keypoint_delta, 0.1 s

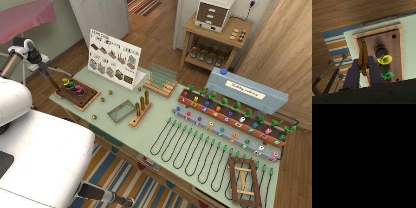R -652 739 700, 1 100 0, 50 0 86, 18. Base. Camera 916, 1 83 56, 100 -1 0

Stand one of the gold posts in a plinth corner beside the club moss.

R500509499509500515491500485 B500500500
